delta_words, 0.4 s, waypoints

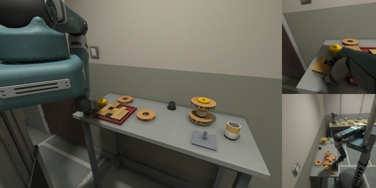R -342 419 743, -57 72 40, 58 0 82, 18, tips 15 23 124, 15 69 126, 6 43 72. Base. Camera 439, 0 38 92, 100 1 0

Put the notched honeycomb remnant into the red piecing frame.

R left 1 up 2 away 2 tipnear 8 ccw 11 tipright 15 close 15t500505499i500496499m500500497 B500500500
